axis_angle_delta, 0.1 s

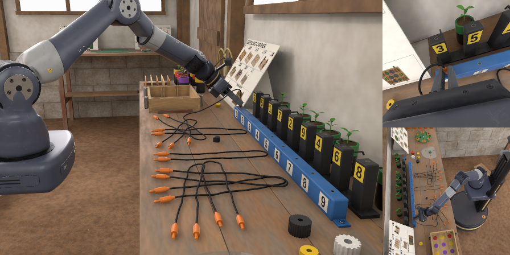R 725 343 70, 74 1 -67, 1 -100 0, 10. Base. Camera 391 -924 373, 12 95 -30, 99 -12 0

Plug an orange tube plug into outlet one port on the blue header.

position: -0.2 -0.1 -1.6; rotation: 0.07 1.00 0.00 1.0; gripper: 0.0
base: 0.0 0.0 0.0
